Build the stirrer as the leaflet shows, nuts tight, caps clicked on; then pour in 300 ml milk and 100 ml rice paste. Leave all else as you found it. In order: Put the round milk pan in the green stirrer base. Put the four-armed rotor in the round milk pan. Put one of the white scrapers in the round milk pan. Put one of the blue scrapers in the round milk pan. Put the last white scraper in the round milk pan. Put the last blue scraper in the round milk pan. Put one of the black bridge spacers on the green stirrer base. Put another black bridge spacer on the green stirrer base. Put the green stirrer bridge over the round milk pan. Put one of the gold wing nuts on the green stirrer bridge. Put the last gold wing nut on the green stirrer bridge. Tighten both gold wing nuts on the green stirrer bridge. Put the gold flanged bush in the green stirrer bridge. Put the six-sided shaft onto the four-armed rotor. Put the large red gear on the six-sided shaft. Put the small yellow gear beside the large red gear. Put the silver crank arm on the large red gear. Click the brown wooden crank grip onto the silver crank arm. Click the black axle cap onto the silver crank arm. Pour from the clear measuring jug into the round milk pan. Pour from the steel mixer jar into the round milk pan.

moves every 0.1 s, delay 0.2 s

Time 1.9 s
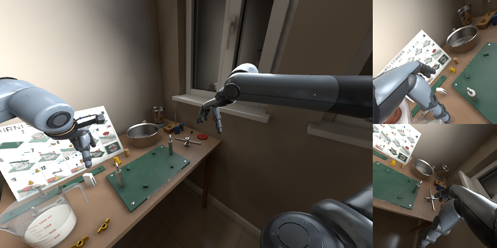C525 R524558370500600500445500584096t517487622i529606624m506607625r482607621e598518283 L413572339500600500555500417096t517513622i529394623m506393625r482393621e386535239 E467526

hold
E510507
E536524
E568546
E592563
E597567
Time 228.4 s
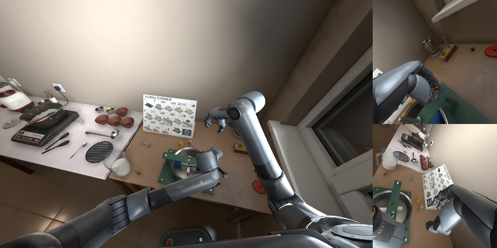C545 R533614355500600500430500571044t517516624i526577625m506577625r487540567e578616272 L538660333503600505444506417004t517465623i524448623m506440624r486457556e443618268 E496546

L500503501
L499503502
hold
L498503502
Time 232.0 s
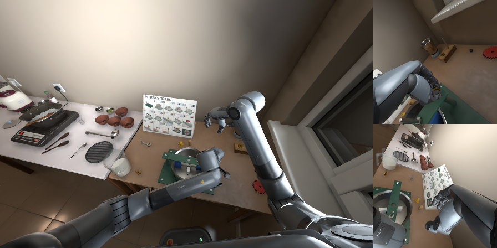C545 R533614355500600500430500571044t517516624i526577625m506577625r487540567e578616272 L539659332502600504444505417005t517467624i524448623m506441625r486457557e444618268 E496546

Lr500501502
Lm500503499
hold
hold
L500500500
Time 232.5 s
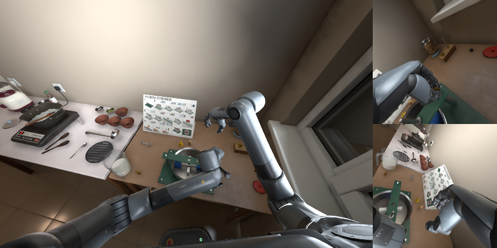C545 R533614355500600500430500571044t517516624i526577625m506577625r487540567e578616272 L539659332502600504444504417006t517467623i524447623m506441624r487458559e444618268 E496546

L500501500
L501502501
L501504501499500501500
L501505500
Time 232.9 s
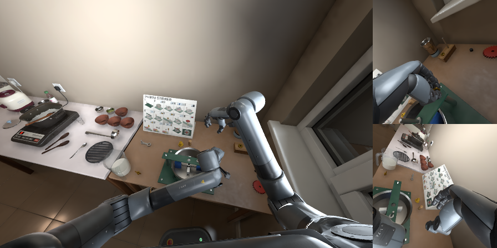C545 R533614355500600500430500571044t517516624i526577625m506577625r487540567e578616272 L539659332502600504444504417006t517467623i524447623m506441624r487458559e444618268 E496546

L501506500
L500506500
Lt499495499
L500501500
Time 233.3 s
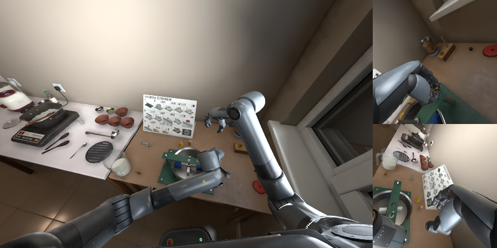C545 R533614355500600500430500571044t517516624i526577625m506577625r487540567e578616272 L539661332500600503444503417006t517467623i524447623m506441624r487458559e445618269 E496546

Lm500504499r500500499
hold
hold
L500501500i500501500m500505498
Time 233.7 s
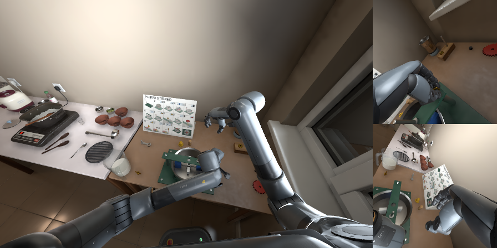C545 R533614355500600500430500571044t517516624i526577625m506577625r487540567e578616272 L539662332501600503444503417005t517466623i524447623m506440625r487458558e445618268 E496546

L500503500r500499499
L500503500
L499503500t500497499m500504498
Lt500499500m500501500r500501500
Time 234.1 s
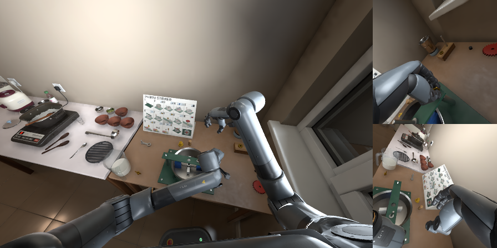C545 R533614355500600500430500571044t517516624i526577625m506577625r487540567e578616272 L539663332501600503444503417005t517466623i524448623m506440625r487458558e445618268 E496546

Lt500501500i500499500m500499500r500501501
Lt500502500i500498500m500499500
Lt500503500i500497500m500498500
Lt499503500i500497500m500498500
Lt499506500i501492501m500494500r500500501
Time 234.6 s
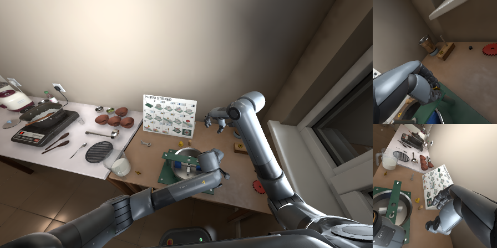C545 R533614355500600500430500571044t517516624i526577625m506577625r487540567e578616272 L539663332501600503444503417007t518467623i524447623m506439625r487458558e445618268 E496546

Lt499507500i501488501m500494499r500501504
Lt500505500r500501505
Lt500502500i501493500r500501505
Li500497500r500501504
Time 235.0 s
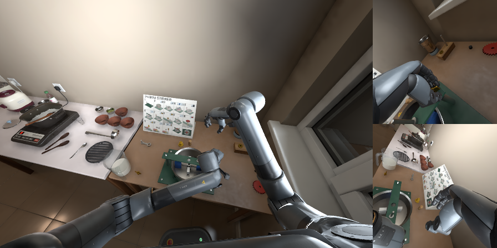C545 R533614355500600500430500571044t517516624i526577625m506577625r487540567e578616272 L539663332501600503444503417022t517473623i525437624m506433625r487459561e445618268 E496546

Lr500500503
Lr500500502
hold
hold
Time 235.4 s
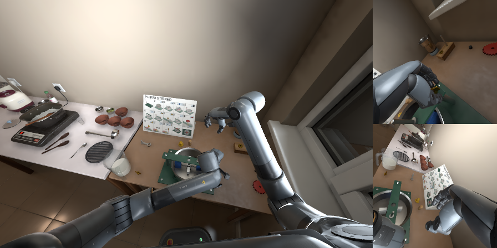C545 R533614355500600500430500571044t517516624i526577625m506577625r487540567e578616272 L539663332501600503444503417026t517474623i525432624m506432624r487460566e445618268 E496546

L500493499e498498504
L499484498
L493474494500498500500
L485468488501497501500t500503500i500496500m500497500
L472472482501496502500t500504500m500496500
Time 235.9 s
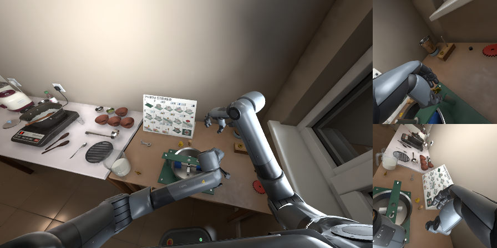C545 R533614355500600500430500571044t517516624i526577625m506577625r487540567e578616272 L539659331501600503445503417026t517474623i525432624m506432624r487460566e444618269 E496546

L460481479501495502500
L451491481501495502500
L446499486501495502500e458502476
L444505491501494502500e457498476
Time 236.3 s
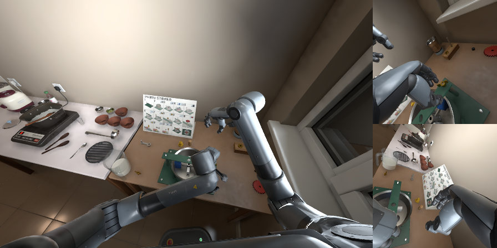C545 R533614355500600500430500571044t517516624i526577625m506577625r487540567e578616272 L528649325499600505449504414033t517478623i526429624m506428624r487460566e436620264 E496546

L444508494501494502500
L445511497500494502500
L445513500500494502500
L446514502501494502500
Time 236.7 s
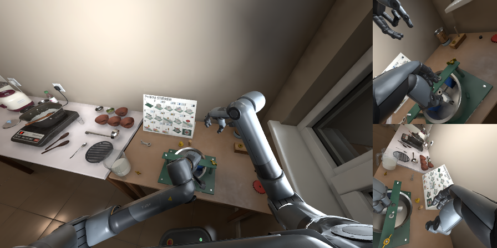C545 R533614355500600500430500571044t517516624i526577625m506577625r487540567e578616272 L505650320497600507457505410034t517478623i526428624m506428624r487460566e418619252 E496546

L446516503501494503500e467483477
L447517504501495503500
L447517506501495502500
L447519507501494502500
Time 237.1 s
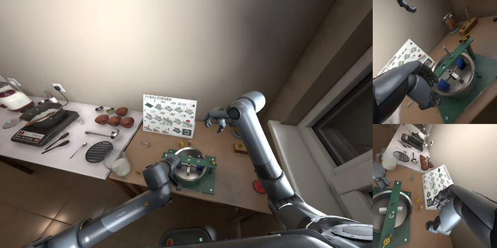C545 R533614355500600500430500571044t517516624i526577625m506577625r487540567e578616272 L481656321493600507465504407034t517478623i526428624m506428624r487460566e403614241 E496546

L448519508501494502500
L449520509501494502500e483484488
L449521510501494502500
L449523511501494502500
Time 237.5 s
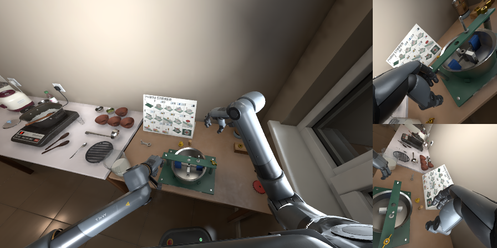C545 R533614355500600500430500571044t517516624i526577625m506577625r487540567e578616272 L458664323490599507472504404034t517478623i526428624m506428624r487460566e393606233 E496546

L451524511501494502500
L454526511501495502500
L458527511501495502500
L470522509501496502500
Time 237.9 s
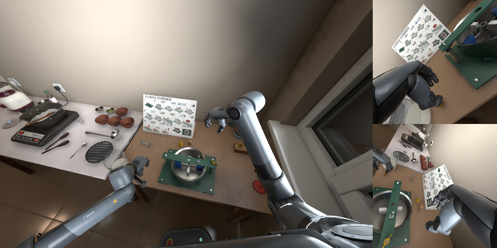C545 R533614355500600500430500571044t517516624i526577625m506577625r487540567e578616272 L436674328487599507480505402034t517478623i526428624m506428624r487460566e389602229 E496546

L482516505501497501500
L492508502
L498502500
hold
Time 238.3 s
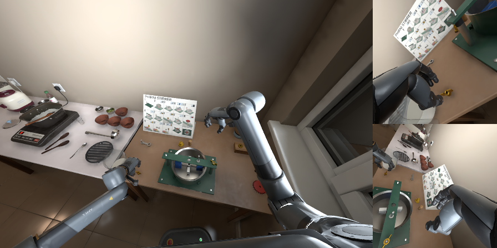C545 R533614355500600500430500571044t517516624i526577625m506577625r487540567e578616272 L422683331484598508486505401034t517478623i526428624m506428624r487460566e390603229 E496546

hold
hold
L501504501500498500500
L501508502500495501500e507507503
L502514502500493501500e512512503
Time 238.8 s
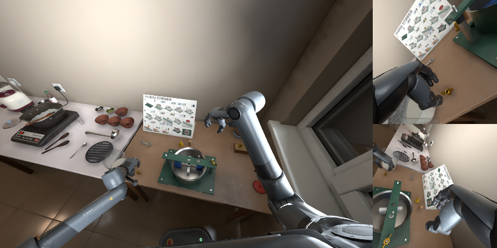C545 R533614355500600500430500571044t517516624i526577625m506577625r487540567e578616272 L421684331484598508486506401034t517478623i526428624m506428624r487460566e390603229 E496546

L502519503500492500500
L502522502499493500500
L501520501500495500500
L500515500
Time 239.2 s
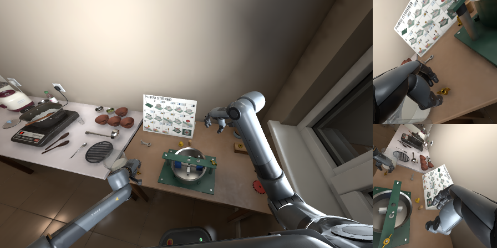C545 R533614355500600500430500571044t517516624i526577625m506577625r487540567e578616272 L422690332483598506496505400034t517478623i526428624m506428624r487460566e395609230 E496546

L500509500
L500504500
hold
hold
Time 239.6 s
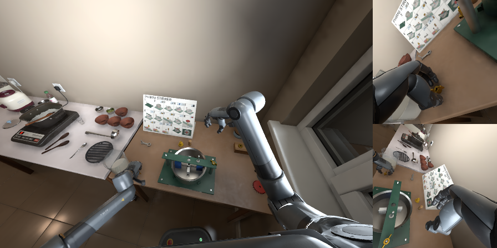C545 R533614355500600500430500571044t517516624i526577625m506577625r487540567e578616272 L422697333483598505500505400034t517478623i526428624m506428624r487460566e400613231 E496546

Lt500497500i500502500m500502500
Lt500495500i500504500m500505500
Lt500495500
Lt500495500i500504500m500505500
Lt500496500i500504500m500505500
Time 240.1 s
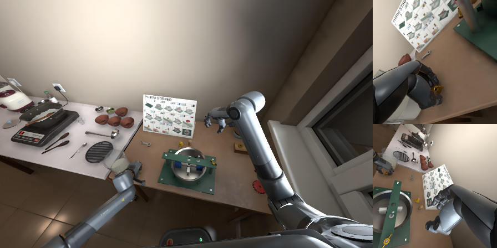C545 R533614355500600500430500571044t517516624i526577625m506577625r487540567e578616272 L422697332483598505500505400027t516475623i525432624m506432624r487460566e400613231 E496546

Lt500496500i500504500m500505500
Lt501496500i500504500m500505500
Lt501496500i500504500m500505500
Lt500496500i500504500m500505500
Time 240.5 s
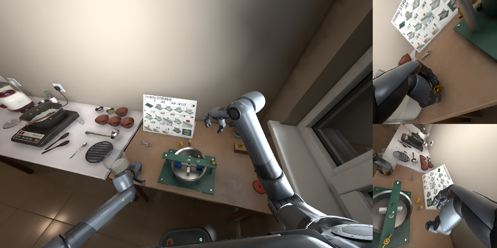C545 R533614355500600500430500571044t517516624i526577625m506577625r487540567e578616272 L422697332483598505500505400018t516471624i525436624m506437624r487460566e400613231 E496546

Lt500496500i500504500m500505500
Lt501500500i500504500m500501500
Lm500499500
Lt501495499i500501500m500503499
